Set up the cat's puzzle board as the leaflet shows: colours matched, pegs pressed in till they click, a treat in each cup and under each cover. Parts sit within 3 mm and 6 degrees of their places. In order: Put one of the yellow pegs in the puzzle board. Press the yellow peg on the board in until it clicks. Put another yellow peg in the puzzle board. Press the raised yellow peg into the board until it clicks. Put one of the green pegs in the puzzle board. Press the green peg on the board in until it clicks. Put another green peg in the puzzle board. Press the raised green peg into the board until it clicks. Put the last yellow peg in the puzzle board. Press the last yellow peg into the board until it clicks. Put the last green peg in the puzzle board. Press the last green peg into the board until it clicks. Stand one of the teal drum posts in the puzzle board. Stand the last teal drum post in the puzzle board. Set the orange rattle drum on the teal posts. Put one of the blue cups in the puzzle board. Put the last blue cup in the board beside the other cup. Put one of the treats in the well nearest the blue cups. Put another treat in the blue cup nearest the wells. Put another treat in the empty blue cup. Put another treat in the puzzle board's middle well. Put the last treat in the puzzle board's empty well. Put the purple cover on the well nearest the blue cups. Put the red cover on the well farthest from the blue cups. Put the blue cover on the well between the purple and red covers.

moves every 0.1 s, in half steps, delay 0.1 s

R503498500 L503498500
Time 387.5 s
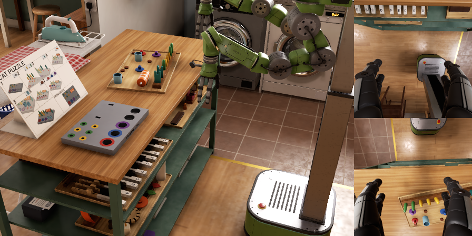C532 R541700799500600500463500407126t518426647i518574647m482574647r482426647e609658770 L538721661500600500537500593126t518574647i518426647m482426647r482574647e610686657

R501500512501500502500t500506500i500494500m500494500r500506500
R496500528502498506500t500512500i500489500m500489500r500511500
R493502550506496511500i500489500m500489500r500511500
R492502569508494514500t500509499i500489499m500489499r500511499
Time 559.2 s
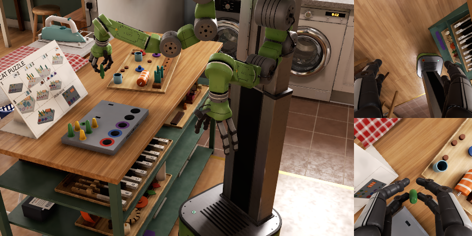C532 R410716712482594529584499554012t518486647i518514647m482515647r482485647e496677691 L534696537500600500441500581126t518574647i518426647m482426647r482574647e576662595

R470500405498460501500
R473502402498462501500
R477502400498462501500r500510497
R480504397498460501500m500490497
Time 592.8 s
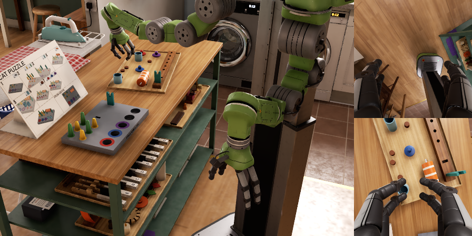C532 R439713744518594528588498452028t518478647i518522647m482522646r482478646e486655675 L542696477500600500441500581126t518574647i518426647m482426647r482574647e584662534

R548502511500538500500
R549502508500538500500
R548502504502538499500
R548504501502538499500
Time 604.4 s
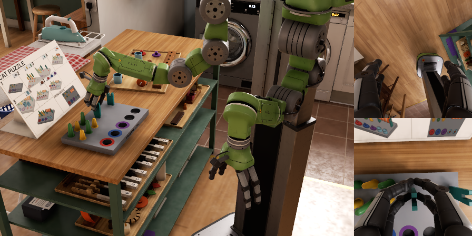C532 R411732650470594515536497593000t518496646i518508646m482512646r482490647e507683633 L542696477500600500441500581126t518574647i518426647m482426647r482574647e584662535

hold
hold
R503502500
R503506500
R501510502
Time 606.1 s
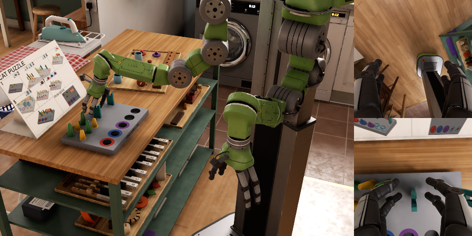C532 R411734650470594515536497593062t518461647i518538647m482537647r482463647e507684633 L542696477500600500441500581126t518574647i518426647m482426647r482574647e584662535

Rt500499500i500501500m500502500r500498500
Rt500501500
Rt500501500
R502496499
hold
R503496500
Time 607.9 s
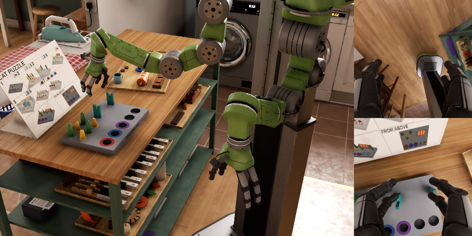C532 R411718669478596518556497583068t518458647i518542647m482542647r482458647e498676640 L542696476500600500441500581126t518574647i518426647m482426647r482574647e584662535

R524504607494538495500
R531506604494538495500
R536506603494538495500
R541508600494538495500
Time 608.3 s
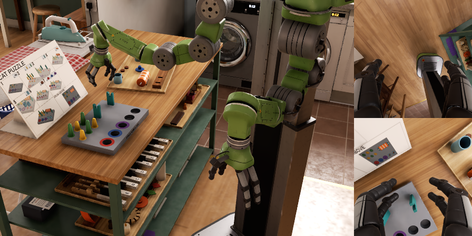C532 R416719692488598518577498564068t518458647i518542647m482542647r482458647e493672650 L542696477500600500441500581126t518574647i518426647m482426647r482574647e584662535

R547510598492538496500
R553512596492538496500
R557510592493538498500
R562510586492538499500
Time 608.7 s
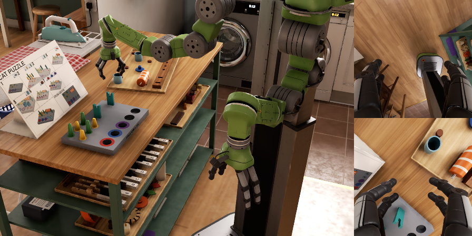C532 R426722713496599513591498541068t518458647i518542647m482542647r482458647e492668661 L542696477500600500441500581126t518574647i518426647m482426647r482574647e584662535

R569514581492538499500
R575514576492538499500
R579516571493538500500
R578518564493536500500
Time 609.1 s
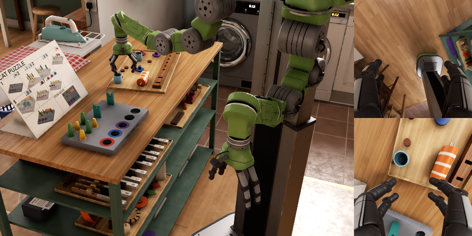C532 R439725730500600507599499514068t518458647i518542647m482542647r482458647e495666672 L542696477500600500441500581126t518574647i518426647m482426647r482574647e584662535

R574518552493532500500
R563518537494526502500
R552520526496520501500
R538518517497514500500
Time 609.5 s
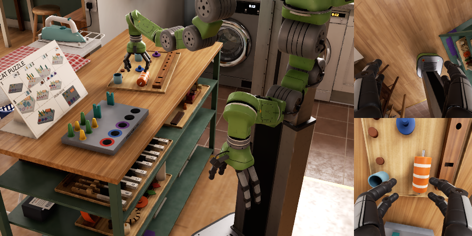C532 R454730741500600501600500490068t518458647i518542647m482542647r482458647e501666679 L542696477500600500441500581126t518574647i518426647m482426647r482574647e584662534

R522516509498508501500
R512510503500504500500
R506504501
hold
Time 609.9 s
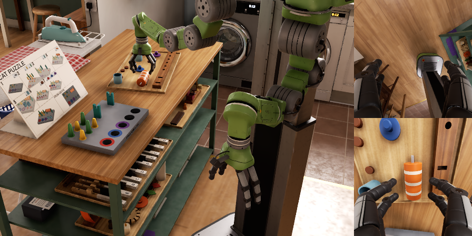C532 R460733744500600500598500483068t518458647i518542647m482542647r482458647e503667680 L542696477500600500441500581126t518574647i518426647m482426647r482574647e584662534

hold
hold
hold
R502510499t500503500i500497500m500497500r500503500
R503524500t500505500i500495500m500495500r500505500
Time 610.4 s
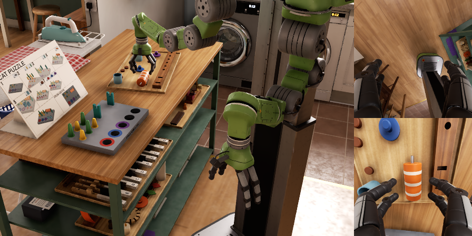C532 R460734744500600500598500483068t518458647i518542647m482542647r482458647e503667680 L542696477500600500441500581126t518574647i518426647m482426647r482574647e584662534

R502536499t500505500
R501540502t500505500i500495500m500495500r500505500
R502534499501500502500t500505500i500495500m500495500r500505500
R503522500t500505500i500495500m500495500r500505500
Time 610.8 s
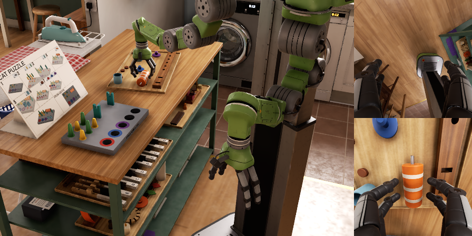C532 R460741744501600500599499483058t518463647i518538647m482537647r482463647e503668681 L542696477500600500441500581126t518574647i518426647m482426647r482574647e584662534

R503510498t500505500i500495500m500495500r500505500
Rt500505500i500495500m500495500r500505500
R502500499t500505500i500495500m500495500r500505500
Rt500505500i500494500m500495500r500505500
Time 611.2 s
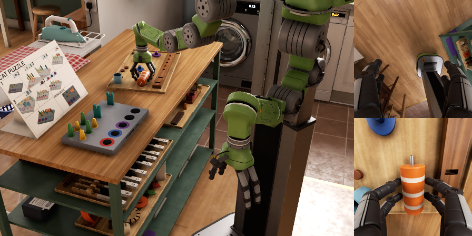C532 R460744744500600500599500483047t518469647i518532647m482532647r482468647e503668681 L542696477500600500441500581126t518574647i518426647m482426647r482574647e584662534

Rt500506498i500491498m500491498r500508498
Rt500519494i500472491m500472491r500526491
Rt500530487i500457480m500457480r500542480
Rt500534484i500453475m500453475r500546476
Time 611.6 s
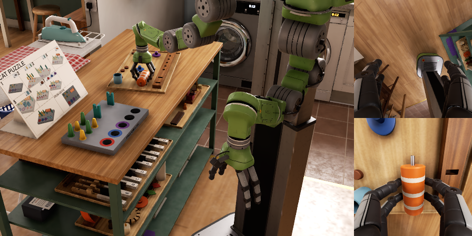C532 R460744744500600500599500483042t518472646i518530647m482529646r482472646e503668681 L542696477500600500441500581126t518574647i518426647m482426647r482574647e584662534

R503494500i500454476m500454476
R504488499t500533485m500454477
R503478498
R502472499
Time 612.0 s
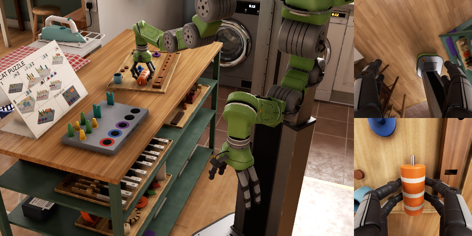C532 R460743744500600500599500483040t518473646i518529646m482529646r482472646e503668681 L542696477500600500441500581126t518574647i518426647m482426647r482574647e584662534

R500466500
R503470498
R502480499
R503490500
